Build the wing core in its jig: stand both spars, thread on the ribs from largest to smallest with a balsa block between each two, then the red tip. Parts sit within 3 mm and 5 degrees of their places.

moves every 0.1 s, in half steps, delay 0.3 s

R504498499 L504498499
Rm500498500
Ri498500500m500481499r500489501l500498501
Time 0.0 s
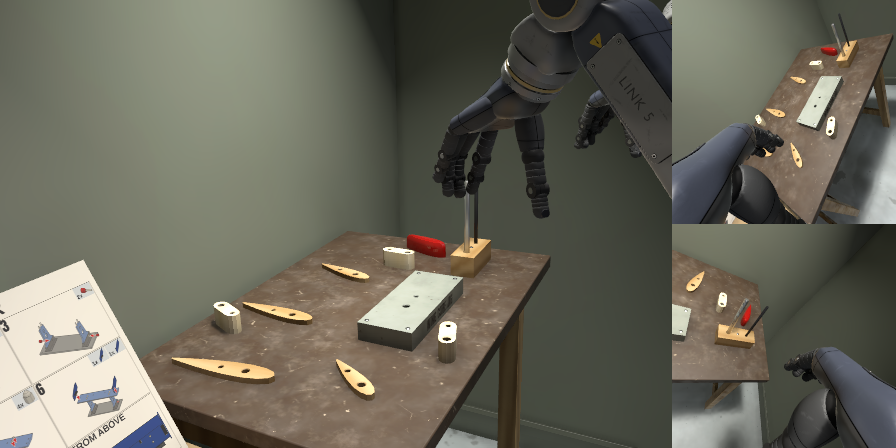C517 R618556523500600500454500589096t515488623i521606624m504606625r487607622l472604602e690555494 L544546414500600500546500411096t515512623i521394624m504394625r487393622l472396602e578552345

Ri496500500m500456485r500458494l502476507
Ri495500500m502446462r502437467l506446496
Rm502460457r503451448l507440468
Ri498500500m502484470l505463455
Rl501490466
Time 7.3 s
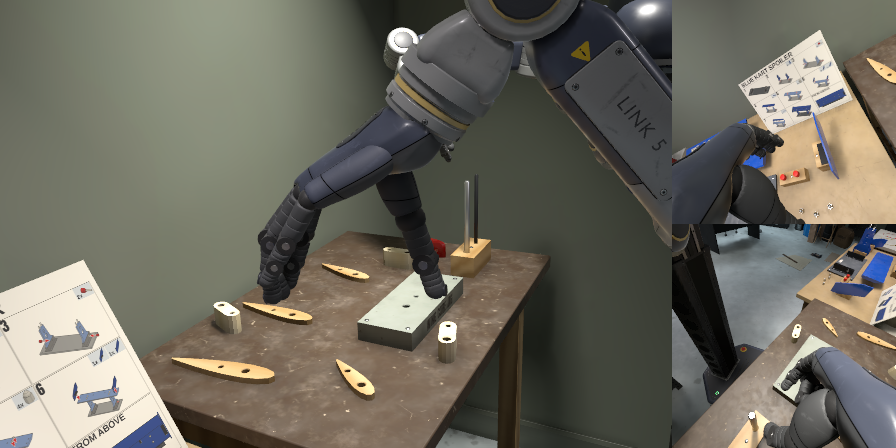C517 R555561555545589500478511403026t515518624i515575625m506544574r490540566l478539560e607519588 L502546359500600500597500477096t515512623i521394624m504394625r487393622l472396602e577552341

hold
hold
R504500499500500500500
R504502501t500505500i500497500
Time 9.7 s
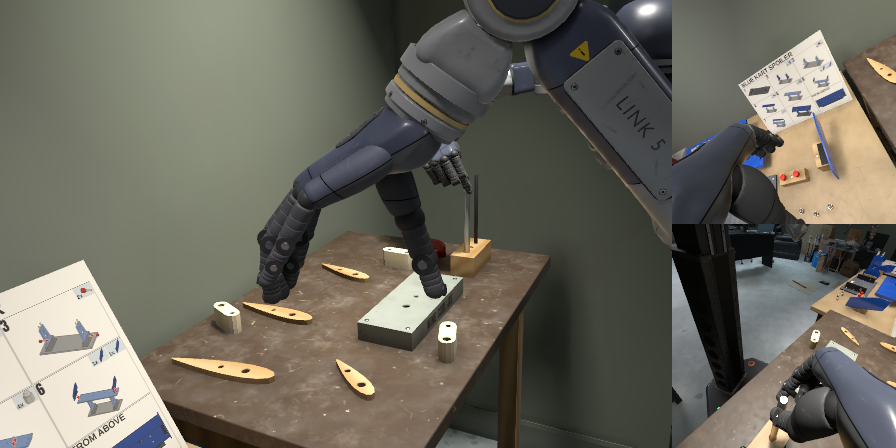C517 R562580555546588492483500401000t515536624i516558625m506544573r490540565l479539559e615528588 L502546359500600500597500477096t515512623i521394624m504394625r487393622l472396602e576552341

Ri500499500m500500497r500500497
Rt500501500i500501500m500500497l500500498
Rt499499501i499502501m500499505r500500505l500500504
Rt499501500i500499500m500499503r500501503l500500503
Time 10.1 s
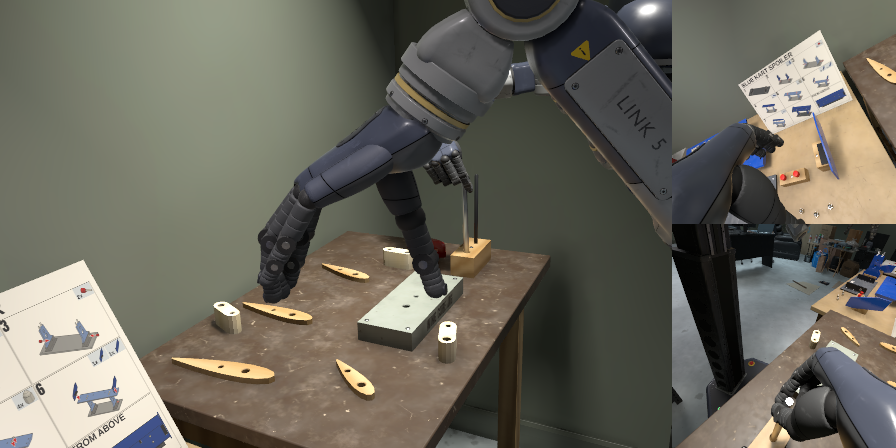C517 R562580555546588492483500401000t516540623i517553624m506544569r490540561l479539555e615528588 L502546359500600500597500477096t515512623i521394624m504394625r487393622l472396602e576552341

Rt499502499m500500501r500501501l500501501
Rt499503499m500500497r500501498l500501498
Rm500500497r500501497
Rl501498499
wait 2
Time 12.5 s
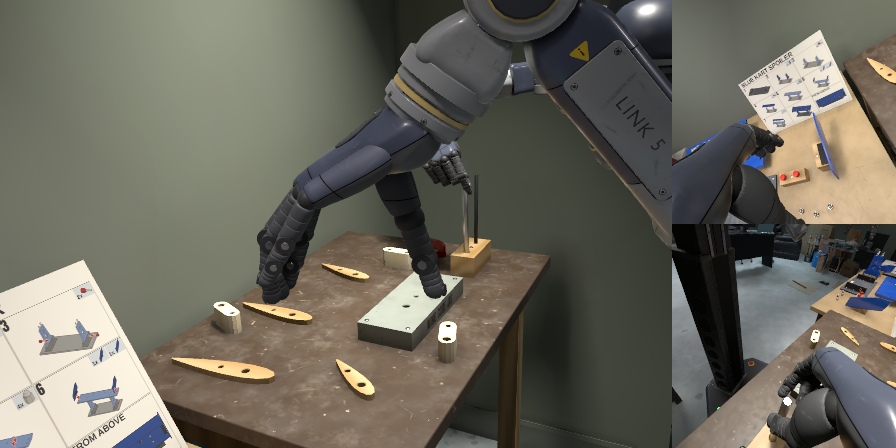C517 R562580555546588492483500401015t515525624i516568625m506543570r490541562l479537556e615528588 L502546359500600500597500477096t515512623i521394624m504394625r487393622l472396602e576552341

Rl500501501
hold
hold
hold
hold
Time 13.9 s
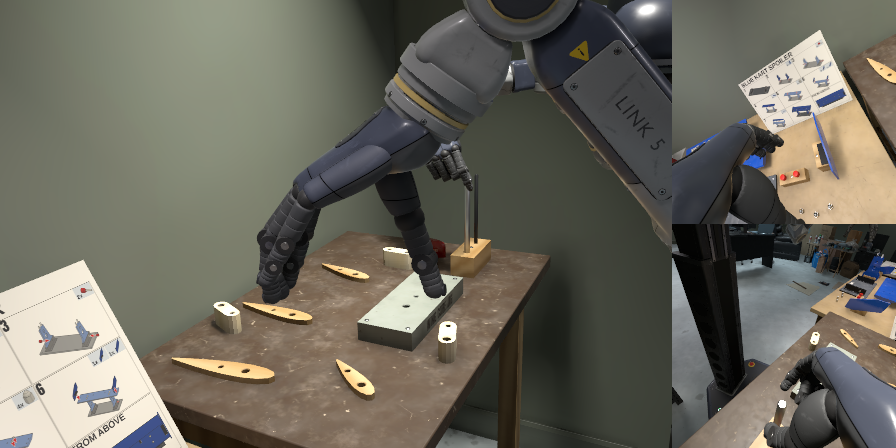C517 R562576555546588492483500401025t515518624i515575625m506543574r491540566l479539559e615527588 L502546359500600500597500477096t515512623i521394624m504394625r487393622l472396602e576552341

R502434500e497466496
R502454500e495472497
R502478502
hold
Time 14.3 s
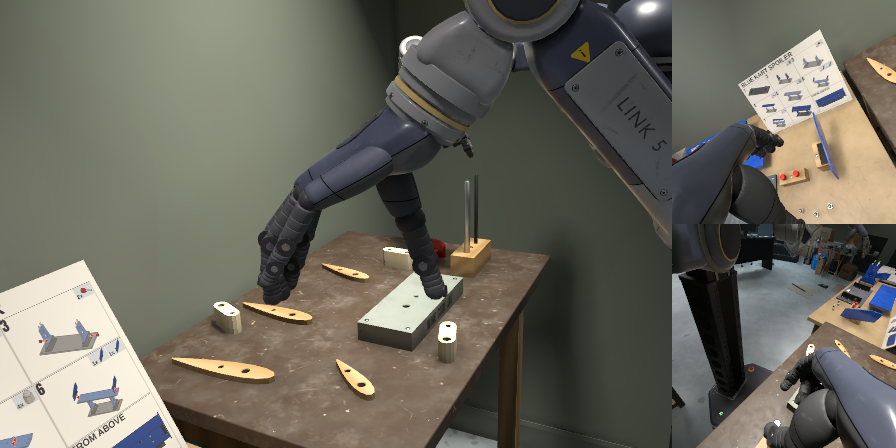C517 R562558555546589492483500401025t515518624i515575625m506543574r491540566l479539559e616518587 L502546359500600500597500477096t515512623i521394624m504394625r487393622l472396602e577552341

R502498500
hold
R502502500500502500500
R502512502500518500500
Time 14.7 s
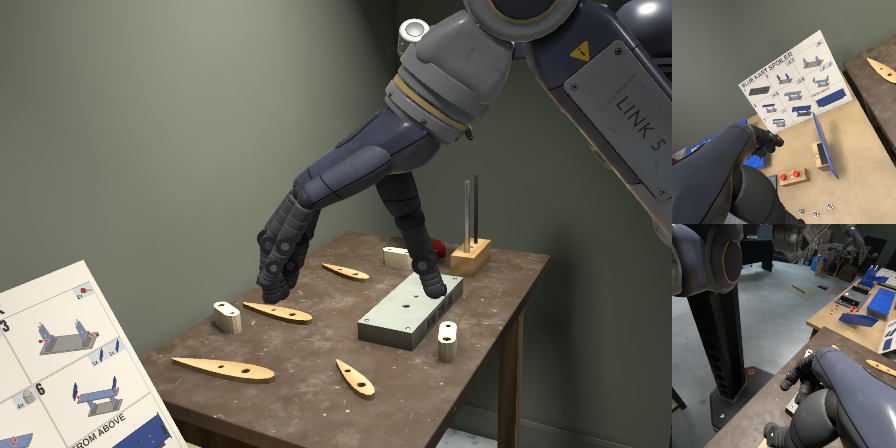C517 R562551555546588492483500401025t515518624i515575625m506543574r491540566l479539559e615514587 L502546359500600500597500477096t515512623i521394624m504394625r487393622l472396602e577552341

R503524504500536500500
R503544505500556500500e569522488
R503560505500566500500e581522479
R503562504500552500500
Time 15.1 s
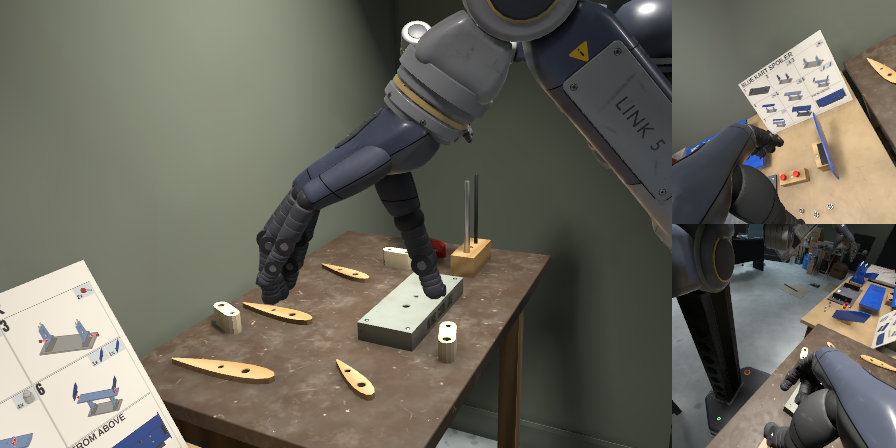C517 R562553555545588488474500403025t515518624i515575625m506543574r491540566l479539559e617515587 L502546359500600500597500477096t515512623i521394624m504394625r487393622l472396602e577552341

R502554502500528502500
R500530500500510502500
R500510500
hold
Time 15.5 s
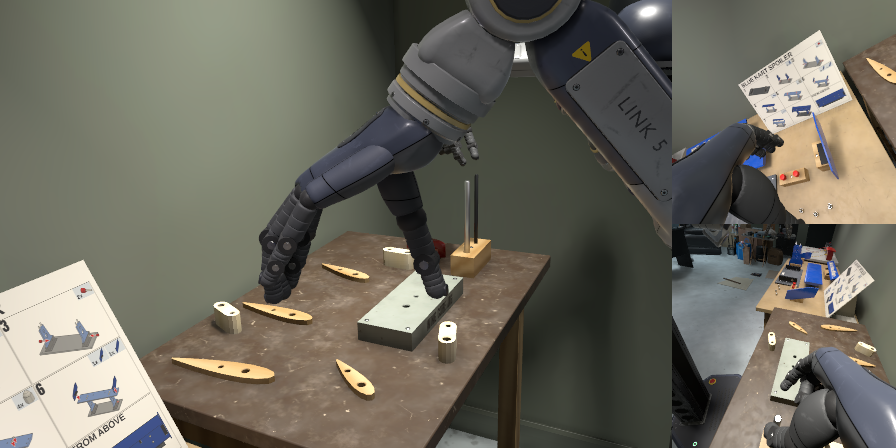C517 R562566555537588471438500421025t515518624i515575625m506543574r491540566l479539559e631520584 L503546359500600500597500478096t515512623i521394624m504394625r487393622l472396602e576552341

hold
R504514499t500504500i500496500
R504532499i500495500e500508500
R504540499t500504500e502514502
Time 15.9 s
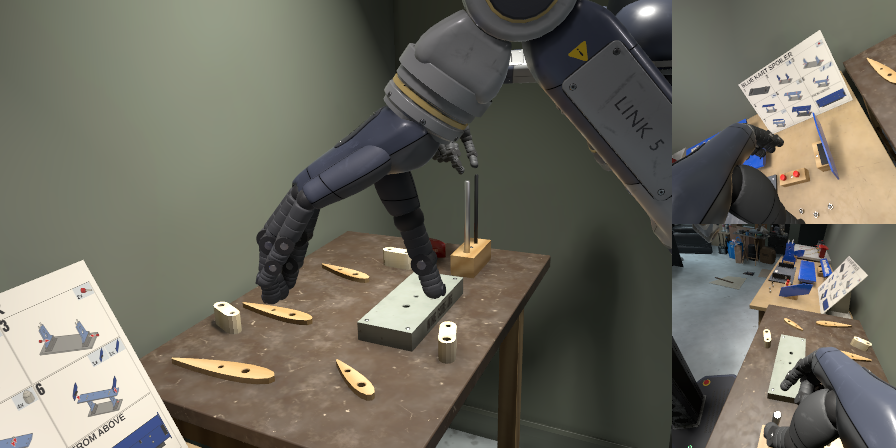C517 R562568555536588470436500423025t515518624i515575625m506543574r491540566l479539559e633523583 L502546359500600500597500477096t515512623i521394624m504394625r487393622l472396602e576552341

R502538500t500503500i500495500
R502532500t500503500i500495500
R502524500t500503500i500495500
R502512500t500503500i500495500
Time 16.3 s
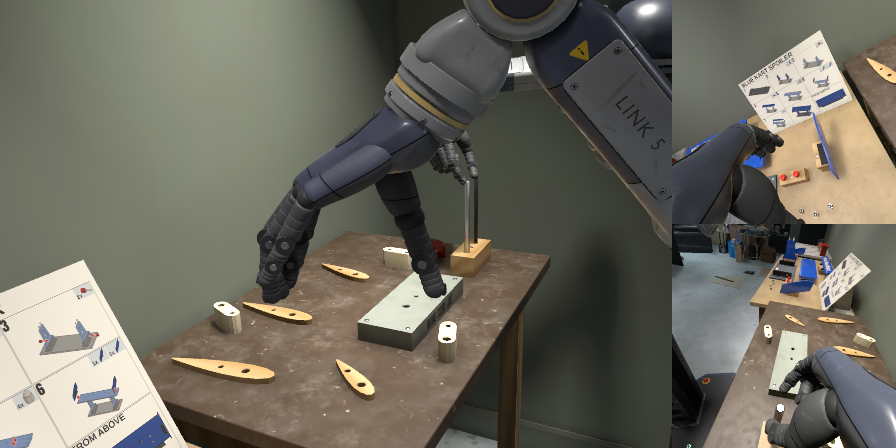C517 R562575555536588470437500423019t515523624i516570625m506543574r491540566l479539559e633525583 L502545359500600500597500477096t515512623i521394624m504394625r487393622l472396602e576552341

Rt500503500i500495500
Rt500503500i500495500
Rt499504500i500495500
Rt499504500i500495500
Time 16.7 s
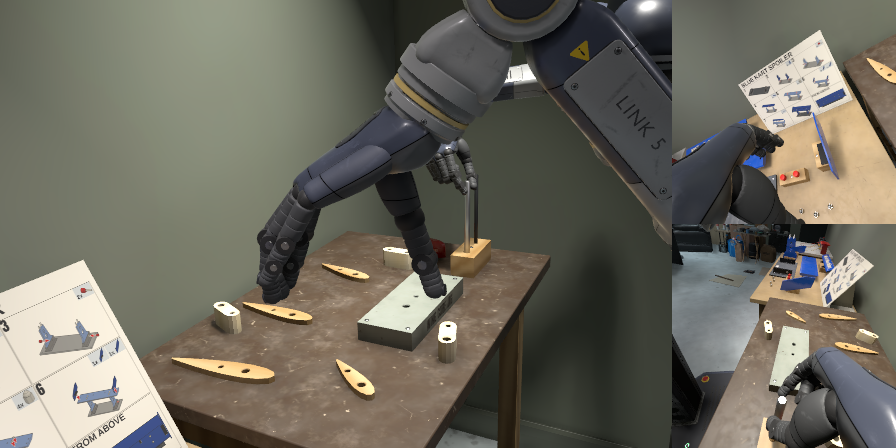C517 R562580555536588470437500423013t516526624i516564626m506543574r491540566l479539559e633528583 L502546359500600500597500477096t515512623i521394624m504394625r487393622l472396602e577552341

Rt500504500i501494500
Rt500504500i501494500
Rt500504500i501494499
Rt500501500i500498499
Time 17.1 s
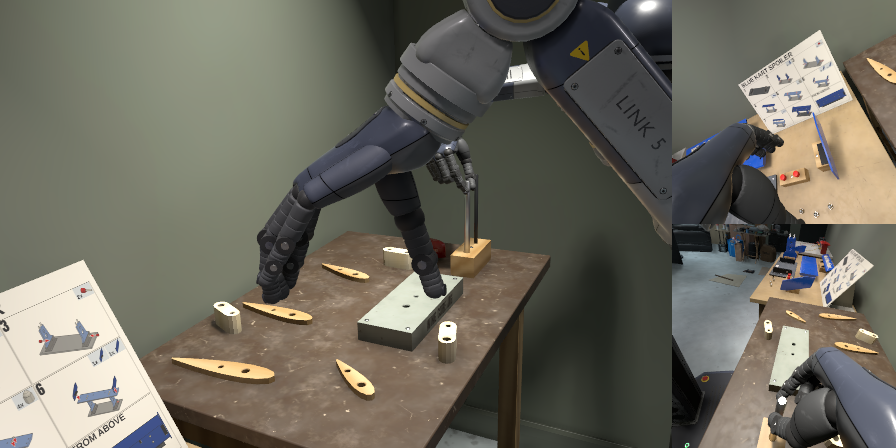C517 R562580555536588470437500423005t515530624i516558626m506543574r491540566l479539559e633528583 L502546359500600500597500477096t515512623i521394624m504394625r487393622l472396602e577552341

Rt501504499i501494498m500500499
Rt501509497i501491496m500500497r500500497l500500497
Rt501510497i502489496
Rt500504499i501496499m500500497r500500497l501500497
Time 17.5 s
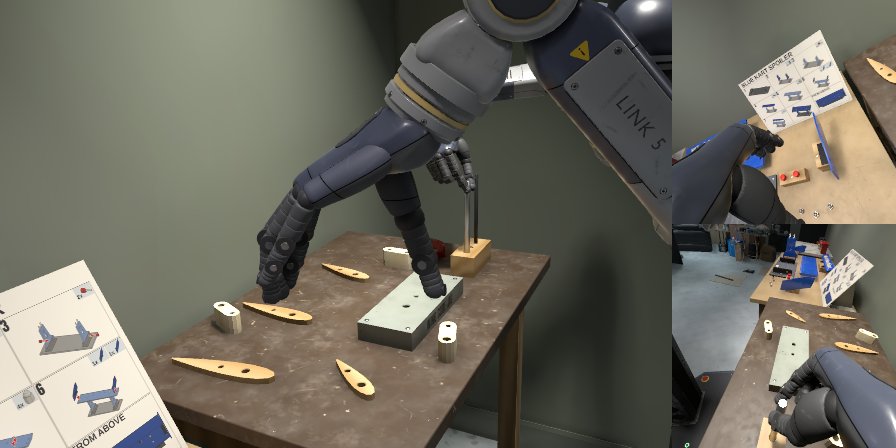C517 R562579555536588470437500423002t515532625i516554626m506543574r491540566l479539559e633528583 L502546359500600500597500477096t515512623i521394624m504394625r487393622l472396602e577552341

Rt500503499i501496499m500500497r500500497l501501498
Rt500503499i501496499m500500497l501501498
Rt499500500i500499500m500500497r500500497l500500498
Rm500500497r499501498l500500498
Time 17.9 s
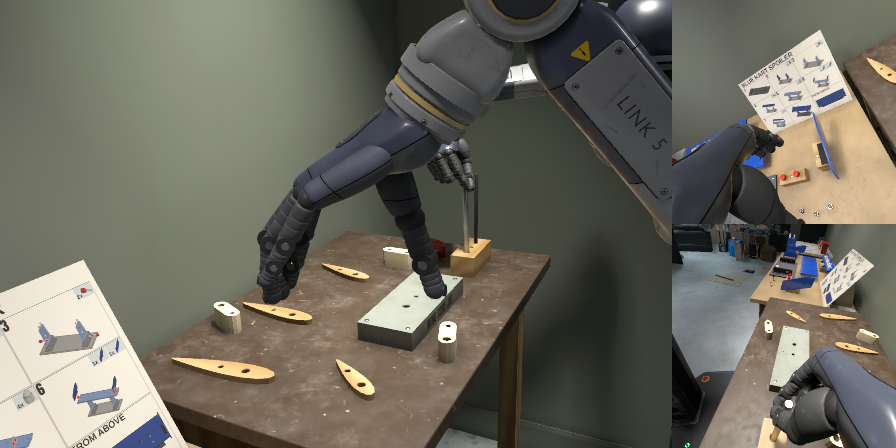C517 R562579555536588470437500423000t516538623i518548624m506543570r491540562l479539556e633528583 L502546359500600500597500477096t515512623i521394624m504394625r487393622l472396602e577552341

Rt500502500i500497499m500501498l500501499
Rt500504499i500495498m500501498l500501499
Rr500501499l501499500
hold
hold
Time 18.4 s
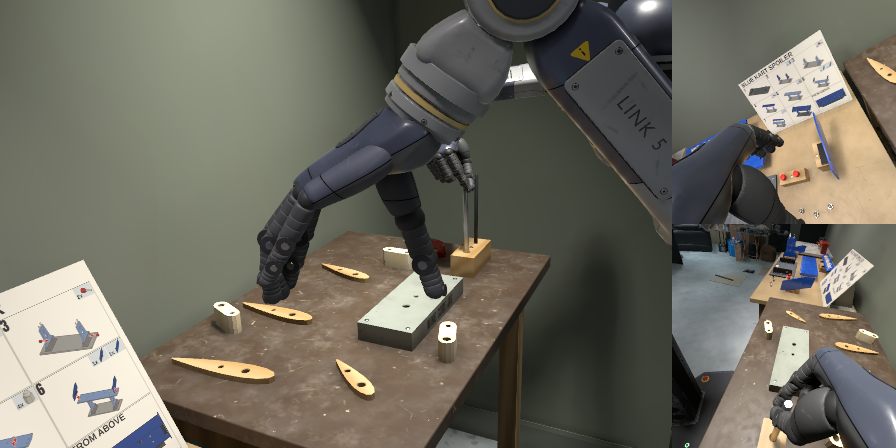C517 R562579555536588470437500423000t516537623i517549625m506544566r490540559l479541553e633528583 L502546359500600500597500477096t515512623i521394624m504394625r487393622l472396602e577552341

hold
Rl501499501
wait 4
Ri501497499
hold
hold
Rt499492501i497518500m500500506r500499505l500500504
Rt499483501i497528500
Rt499482501i497530499m500500506
Ri499513500m500500502r500500502l500500502
Ri500501501m500499503r500500502
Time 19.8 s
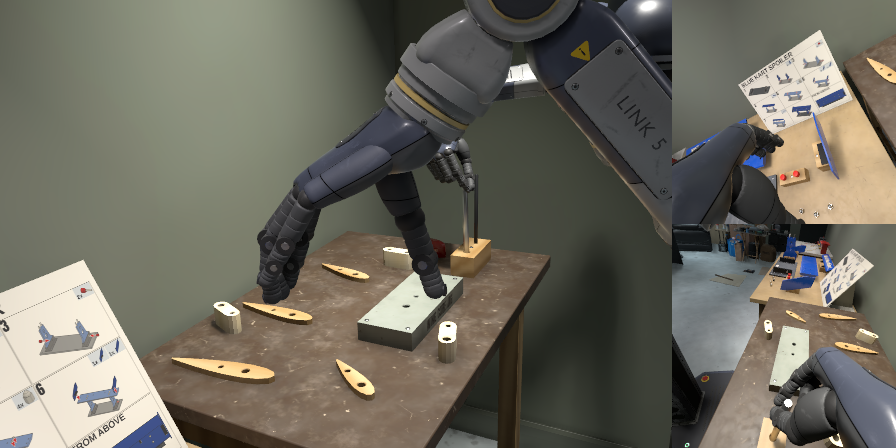C517 R562579555536588470437500423002t515534624i516557625m506544568r490540561l479538556e633528583 L502546359500600500597500477096t515512623i521394624m504394625r487393622l472396602e577552341

Rr500500502
Rr500500502l500501501
hold
hold
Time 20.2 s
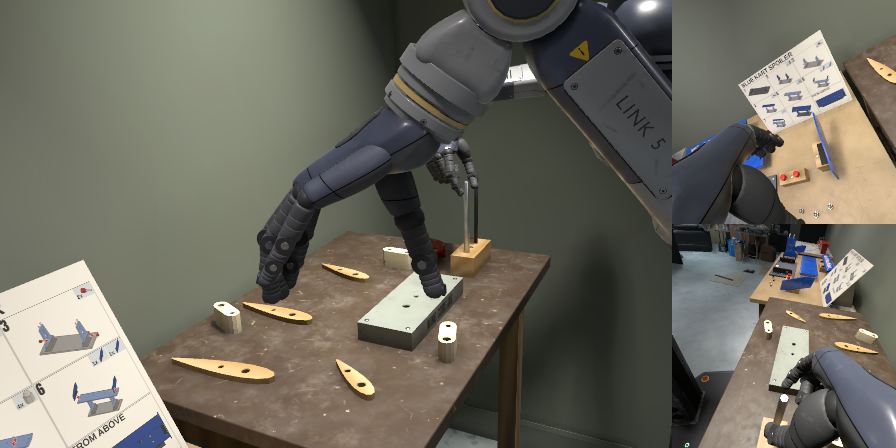C517 R562579555536588470437500423026t515519624i515577625m506544573r490540565l479538559e633528583 L502546359500600500597500477096t515512623i521394624m504394625r487393622l472396602e577552341

hold
R504482499
R504462499
R502440500e502464500 Le500500498
R502422498e500452498
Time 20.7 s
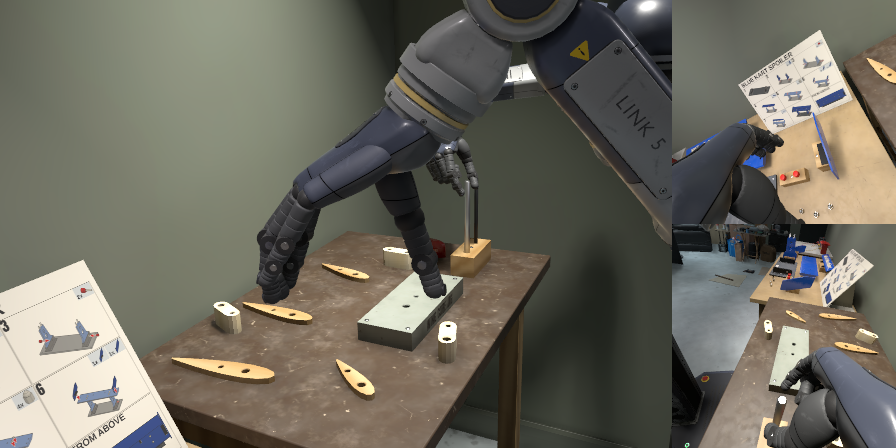C517 R562579555536588470437500423026t515518624i515576626m506543574r490540566l479539560e633528583 L502546359500600500597500477096t515512623i521394624m504394625r487393622l472396602e577552341

R502412498e500456498
R502412500e499458496
R502432500
R504456499
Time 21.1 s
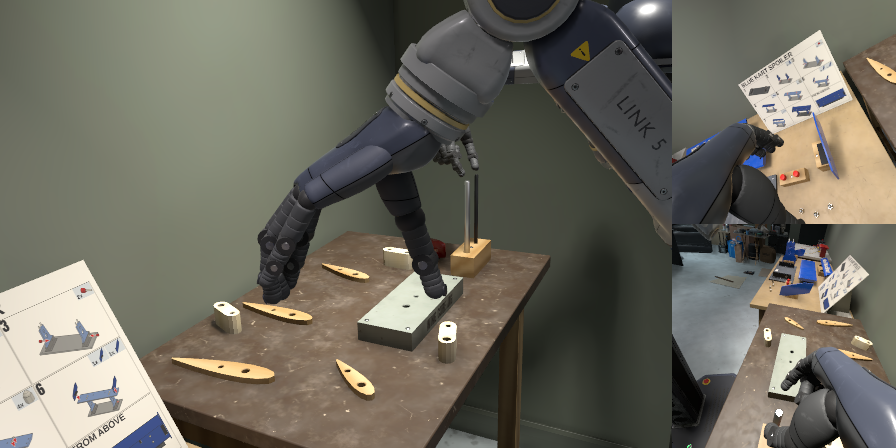C517 R562567555536588470437500423026t515518624i515576626m506543574r490540566l479539560e633521583 L502546359500600500597500478096t515512623i521394624m504394625r487393622l472396602e577552341

R502476500
hold
hold
hold
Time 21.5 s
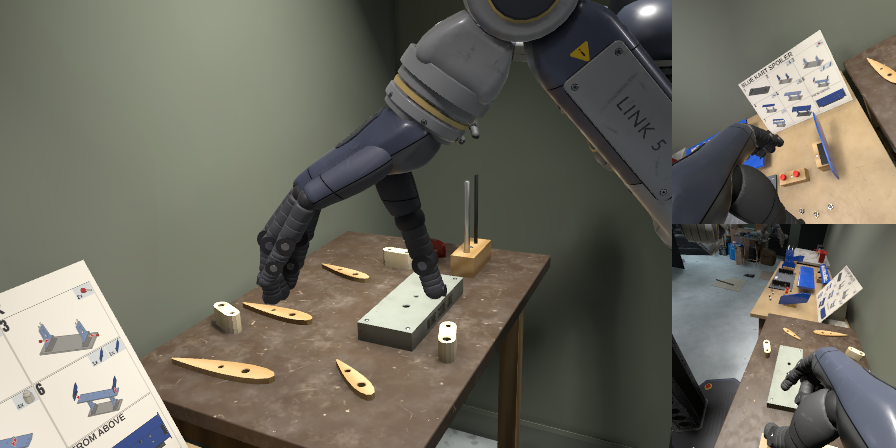C517 R562552555536588470437500423026t515518624i515576626m506543574r490540566l479539560e633515582 L502546359500600500597500477096t515512623i521394624m504394625r487393622l472396602e576552341

R504518501
R502538502e502512502
R502556500
R502566500502502500500
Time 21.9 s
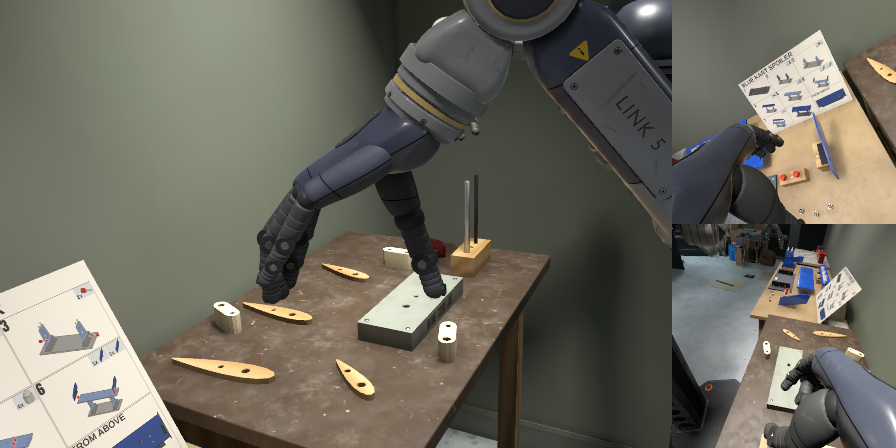C517 R562551555536588470437500423026t515518624i515576626m506543574r490540566l479539560e633514582 L502546359500600500597500477096t515512623i521394624m504394625r487393622l472396602e576552341

R502558502
R502540502
R502520500500500502500e500504500
Re500498500
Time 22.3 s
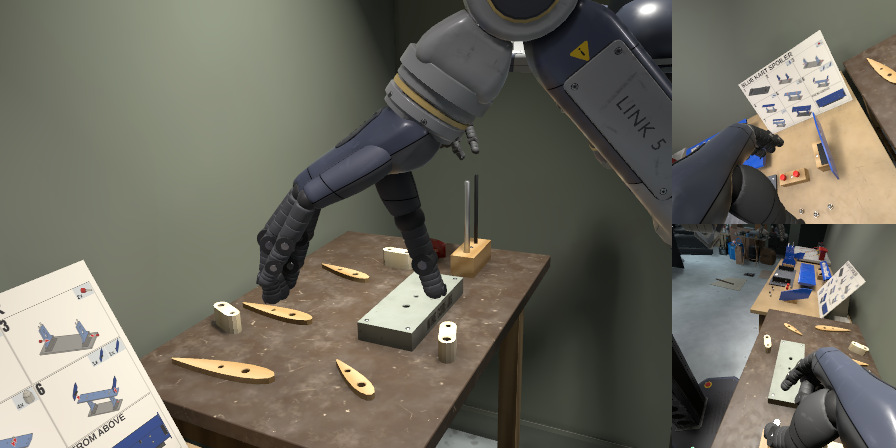C517 R562563555537588470436500423026t515518624i515576626m506543574r490540566l479539560e633520583 L502546359500600500597500477096t515512623i521394624m504394625r487393622l472396602e577552341

hold
hold
R502516500t500504500i500495500
R500530500t500505500i500494500
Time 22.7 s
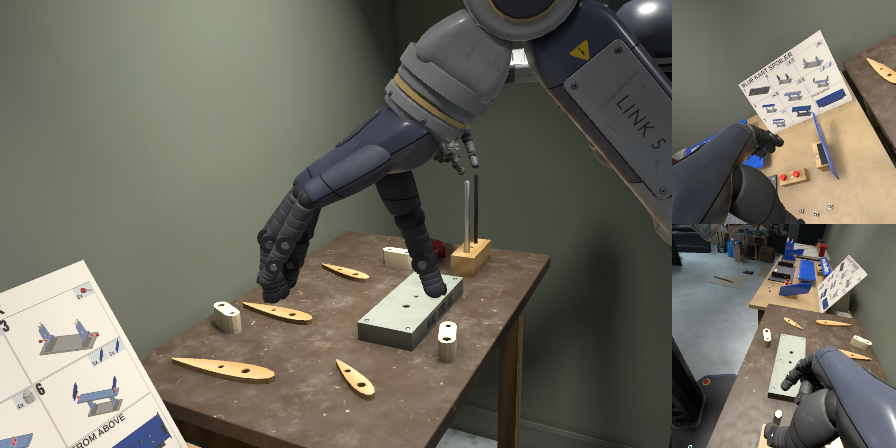C517 R562568555536588470436500423026t515518624i515576626m506543574r490540566l479539560e634522583 L502546359500600500597500477096t515512623i521394624m504394625r487393622l472396602e577551341

R500538500i500494500
R502540500t500504500i500494500e498512502
R504532499t500504500i500494500e498508500
R502520500t500504500i500494500
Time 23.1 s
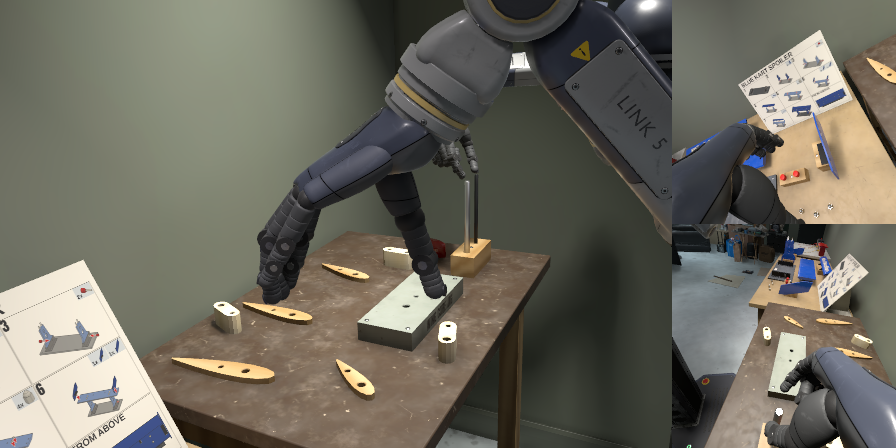C517 R562572555536588470436500423021t515521624i515572626m507543574r490540566l479539560e633525583 L502546359500600500597500477096t515512623i521394624m504394625r487393622l472396602e577551341

R502510500t500504500i500493500
Rt500504500i501493500
Rt500505500i501493500
R502500500t500505500i501493500
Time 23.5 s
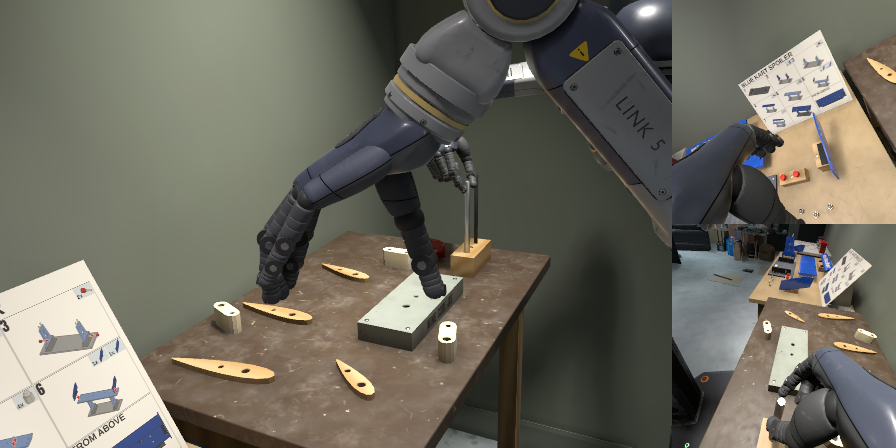C517 R562579555536588470436500423013t515526624i515565626m507543574r490540566l479539560e633527583 L502546359500600500597500477096t515512623i521394624m504394625r487393622l472396602e576552341

Rt500505500i501493500
Rt500505500i501494499
Rt500503499i501495498
Rt501508497i501492497m500500498r500500498l500500498
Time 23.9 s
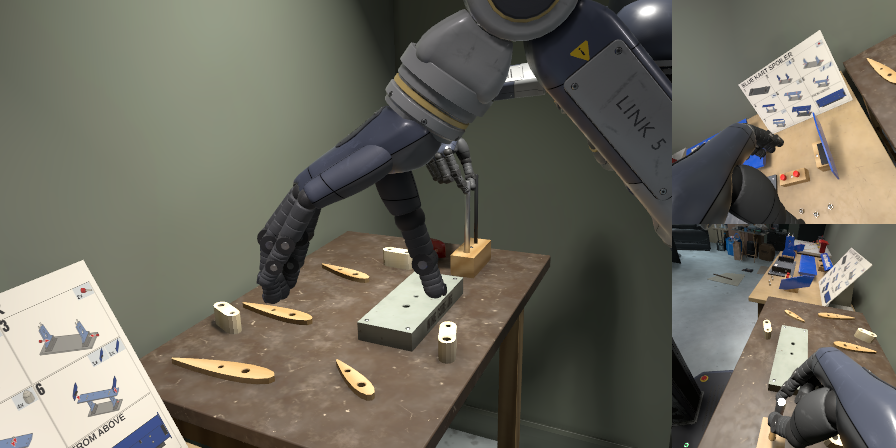C517 R562579555536588470436500423003t515531624i516557626m507543574r490540566l479539560e633528583 L502546359500600500597500477096t515512623i521394624m504394625r487393622l472396602e576552341

Rt501514496i501490496m500500497r500500497
Rt501515495m500500497l501500497
Rt501514496i501493497m500500497r500500497
Rt502512497i501495498m500500497r500500497l501501498
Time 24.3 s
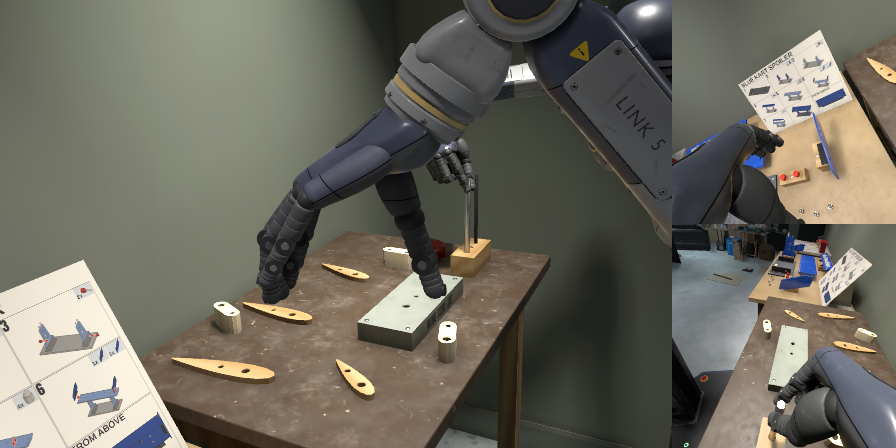C517 R562579555536588470436500423002t515530625i517552626m507543574r490540566l479539559e633528583 L502546359500600500597500477096t515512623i521394624m504394625r487393622l472396602e576552341

Rt501510497i500497498m500500497l501499499
Rt501509498l501499499
hold
Rl501499499
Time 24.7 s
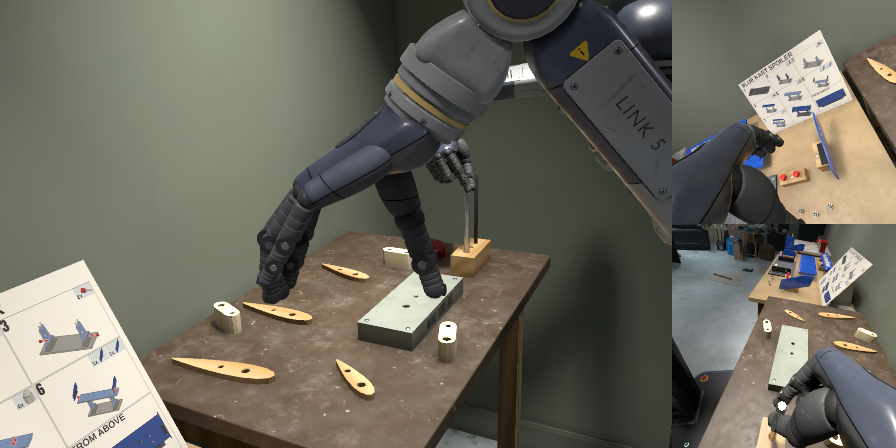C517 R562580555536588470436500423001t515530625i517550625m507543568r491540561l479540556e633528583 L502546359500600500597500477096t515512623i521394624m504394625r487393622l472396602e576552341

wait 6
R502478500
R502456500
R504442497e502468500
R498436492500502500500e500464498
R476442464500510500500e492470502
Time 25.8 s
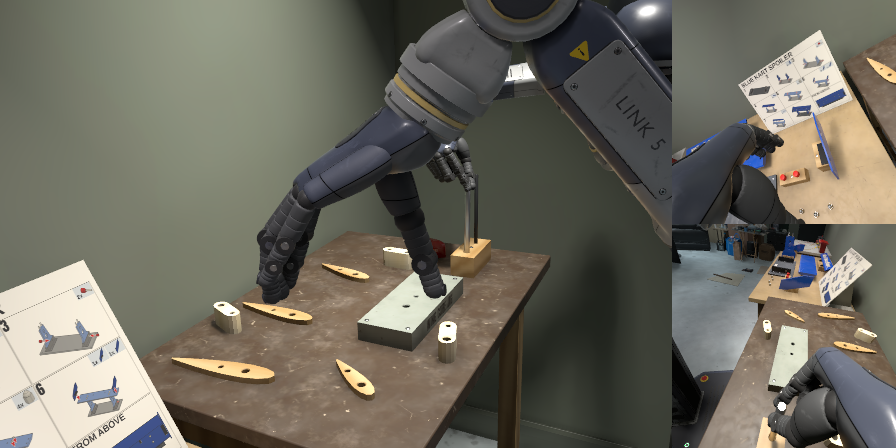C517 R562578555536588470436500423002t515530625i517550625m507543568r491540561l480538555e633527583 L502546359500600500597500477096t515512623i521394624m504394625r487393622l472396602e576552341

R452456428500518500500e485478505
R440474408500524500500e471474508
R434494399498528500500e468482511
R433502395498530500500e453480512
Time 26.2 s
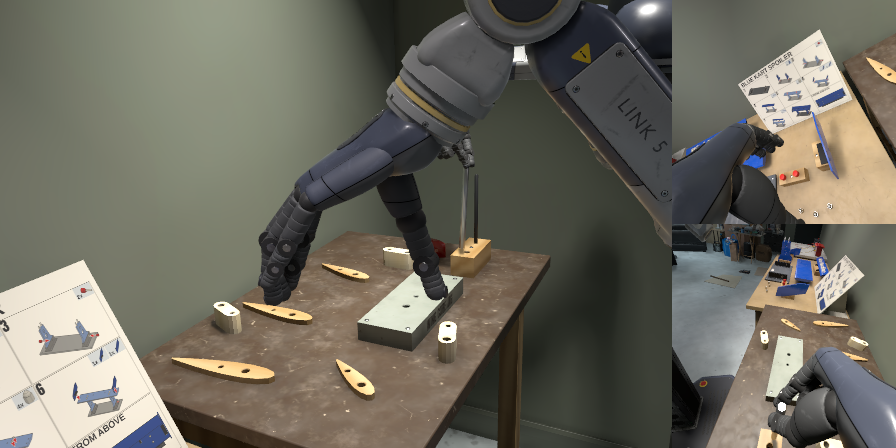C517 R560565552535588469433501425001t515530625i517550625m507543568r491540561l480538555e633521583 L503546359500600500597500478096t515512623i521394624m504394625r487393622l472396602e577552341

R434506397498530502500e441472510
R434508397498530502500e428464509
R434510397498530502500e412480508
R437516405500528502500e406498507
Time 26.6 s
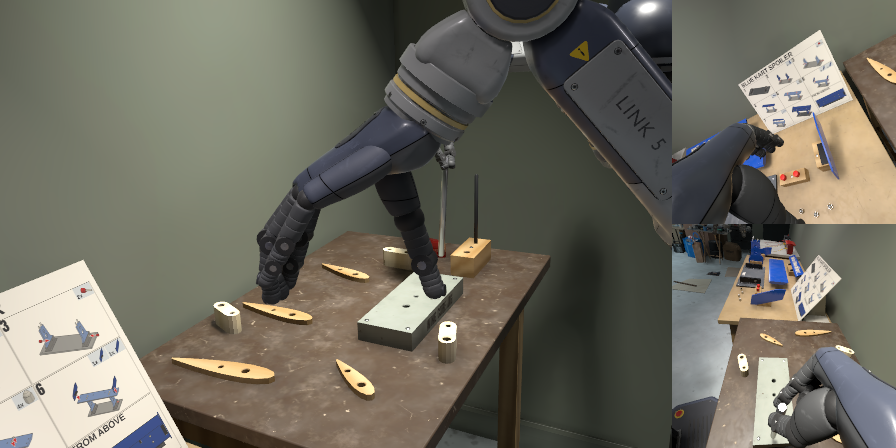C517 R545562530529588463420501440001t514530625i517550625m507543568r491540561l480538555e624515585 L502546359500600500597500477096t515512623i521394624m504394625r487393622l472396602e577552341

R446520417500524502500e404508502
R464524444498516502500e431514500
R482526471498510502500e459518498
R494518489e479514498
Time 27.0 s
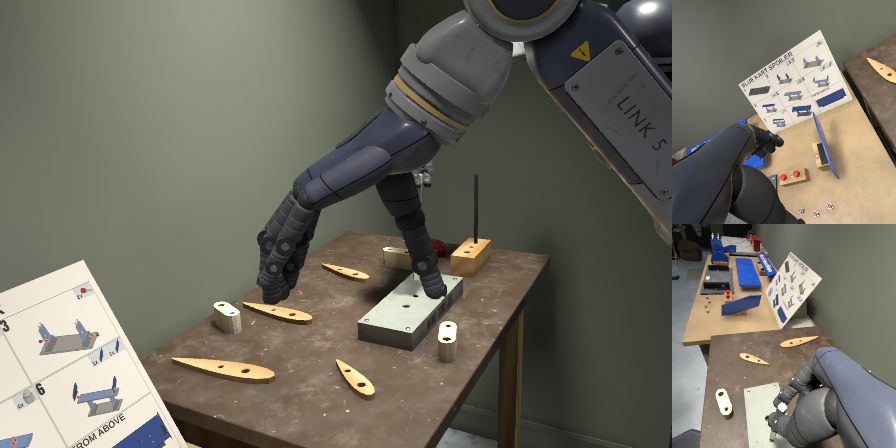C517 R530565508521588458410501457001t514530625i517550625m507543568r491540561l480538555e605510587 L502546359500600500597500478096t515512623i521394624m504394625r487393622l472396602e577552341

Re494504499
hold
hold
hold
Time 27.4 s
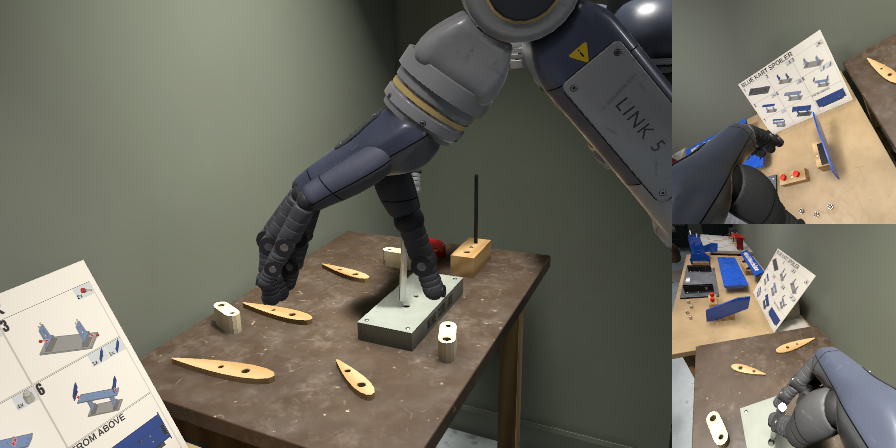C517 R524570499517588456406501465001t514530625i517550625m507543568r491540561l480538555e595513587 L502546359500600500597500477096t515512623i521394624m504394625r487393622l472396602e577552341

hold
hold
hold
hold
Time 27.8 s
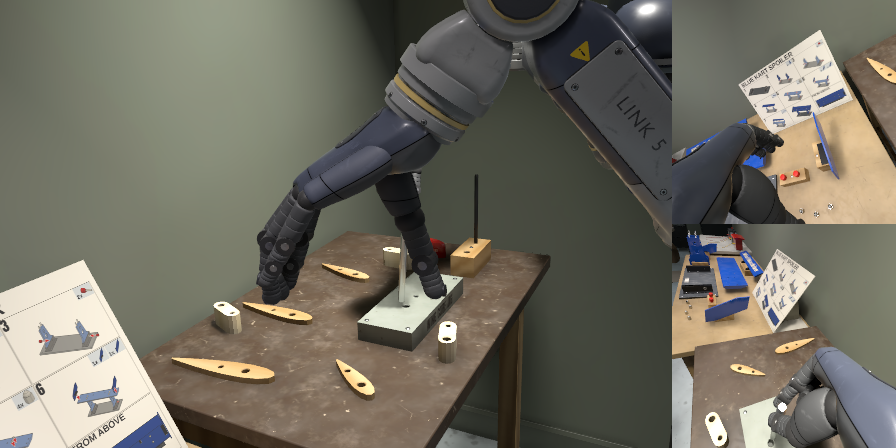C517 R524570499517588456406500465001t514530625i517550625m507543568r491540561l480538555e595513587 L502546359500600500597500477096t515512623i521394624m504394625r487393622l472396602e577552341

R498502498503500495500
R495504495506500491500
R494506493506500491500e471494496
R495510495505500493500e475508497
R500510498e483516497
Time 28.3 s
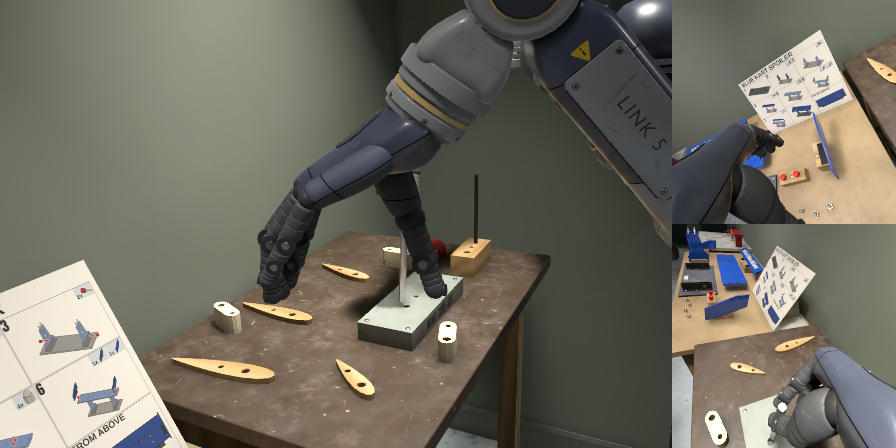C517 R524570499519589458406503465001t514530625i517550625m507543568r491540561l480538555e593513587 L502546359500600500597500477096t515512623i521394624m504394625r487393622l472396602e577552341

R502508500e492518500
R502506502500500500500e496514501
R502506502
R502504502
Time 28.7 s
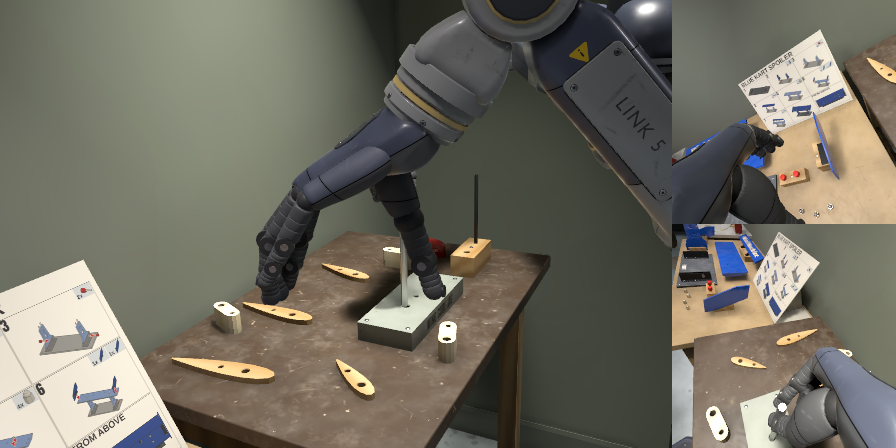C517 R523572498523589460407508465001t514530625i517550625m507543568r491540561l480538555e588513586 L502546359500600500597500477096t515512623i521394624m504394625r487393622l472396602e577552341

hold
hold
hold
hold
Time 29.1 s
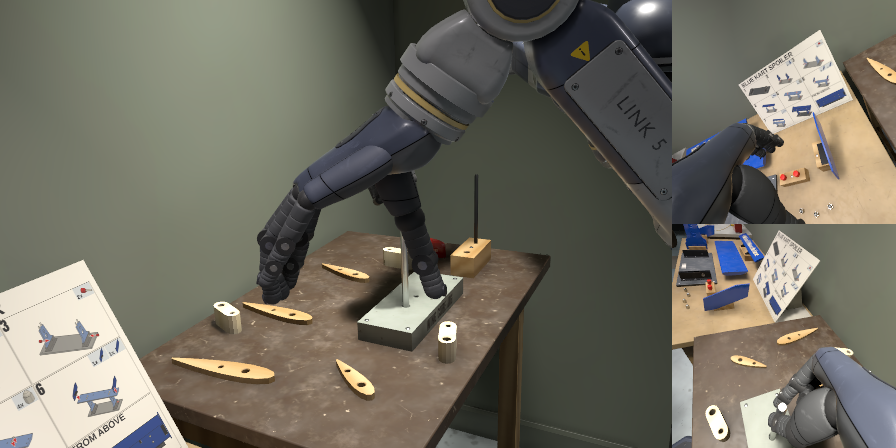C517 R523574498523589460407509465001t514530625i517550625m507543568r491540561l480538555e588515586 L502546359500600500597500477096t515512623i521394624m504394625r487393622l472396602e577552341

R502510500
R504522499502500502500
R504526499
R504522499
R502512500
hold
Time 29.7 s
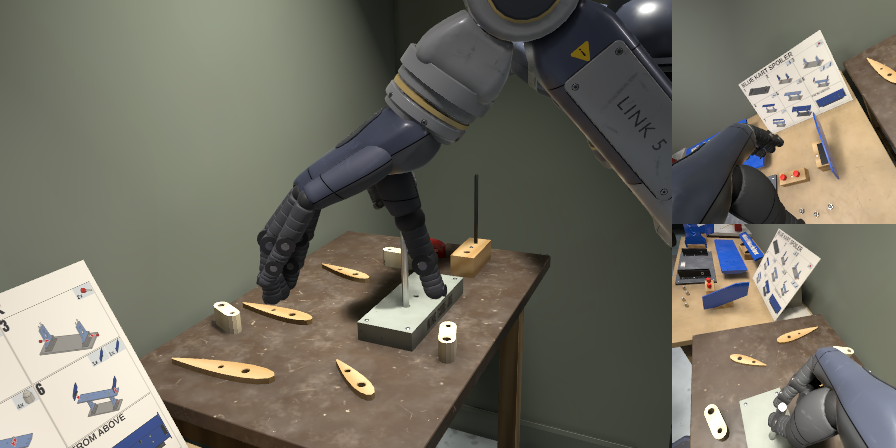C517 R523576498523589461407508465001t514530625i517550625m507543568r491540561l480538555e587516586 L502546359500600500597500477096t515512623i521394624m504394625r487393622l472396602e577552341

hold
Rt501507499i501496499l499500500
Rt500502500i500499500l499500500
Rt500499500i500501500l501500500
Rt500498500i499502501l501500500
Rt500497500i499503501
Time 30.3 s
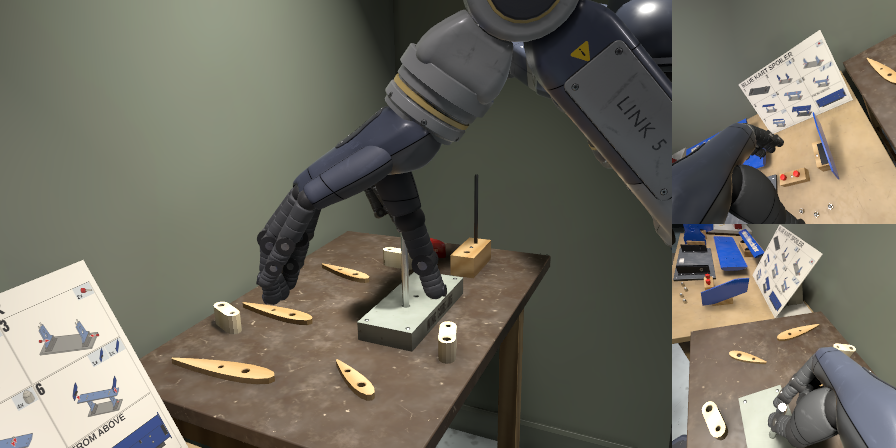C517 R523579498522589461407508465002t514530625i517550625m507543568r491540561l479538555e586517586 L502546359500600500597500477096t515512623i521394624m504394625r487393622l472396602e577552341

Rt500496499i499505501
Rt501491499i498517501m500500503r500500502l500500502
Rt501495499m500500505l500500503
Rt501500500i499509499m500500502r500500502
Rt500505500m500500502r500500502l500501503
